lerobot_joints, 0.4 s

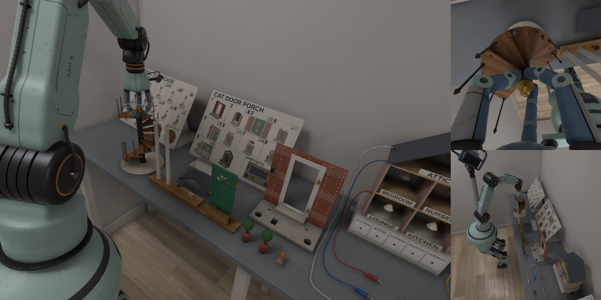R joints -32 15 104 -6 55 166, 384 243 1027, 0 0 -100, -65 -76 0, 16, tips 0 -16 145, 13 -2 144, -7 17 145. Torso joints 270. Base. Camera -146 -475 1418, 72 45 -52, 58 -81 10
{"j1.pos": -32.5, "j2.pos": 14.8, "j3.pos": 103.7, "j4.pos": -5.6, "j5.pos": 54.7, "j6.pos": 166.1, "grip.pos": 11, "thumb_x.pos": 0.0, "thumb_y.pos": -16.0, "thumb_z.pos": 145.4, "index_x.pos": 13.4, "index_y.pos": -2.0, "index_z.pos": 144.1, "middle_x.pos": -6.8, "middle_y.pos": 17.5, "middle_z.pos": 145.2, "t1.pos": 270.2, "forward.pos": 0.0, "left.pos": 0.0, "turn_left.pos": 0.0}

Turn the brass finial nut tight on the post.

{"j1.pos": -32.8, "j2.pos": 14.7, "j3.pos": 103.7, "j4.pos": -5.5, "j5.pos": 54.8, "j6.pos": 166.9, "grip.pos": 12, "thumb_x.pos": 0.0, "thumb_y.pos": -18.1, "thumb_z.pos": 145.4, "index_x.pos": 15.3, "index_y.pos": -0.6, "index_z.pos": 144.5, "middle_x.pos": -9.3, "middle_y.pos": 18.5, "middle_z.pos": 145.4, "t1.pos": 270.3, "forward.pos": 0.0, "left.pos": 0.2, "turn_left.pos": 0.0}
